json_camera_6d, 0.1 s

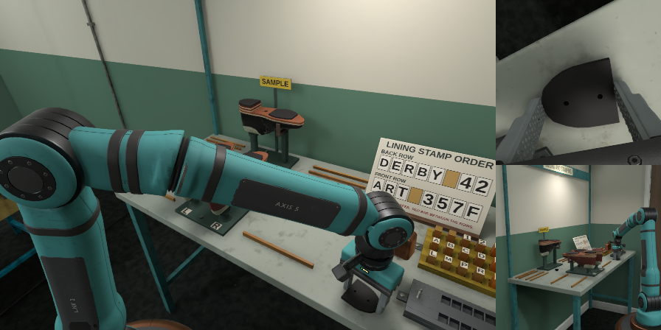R 258 290 634, 7 85 52, -66 -35 67, 68. Camera 611, -7 -85 -52
{"arm": {"position": [0.258, 0.290, 0.634], "rotation": [-0.751, 0.389, -0.533, -0.656, -0.354, 0.667], "gripper": 0.068}}

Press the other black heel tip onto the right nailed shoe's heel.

{"arm": {"position": [0.257, 0.286, 0.632], "rotation": [-0.754, 0.387, -0.531, -0.653, -0.355, 0.669], "gripper": 0.061}}
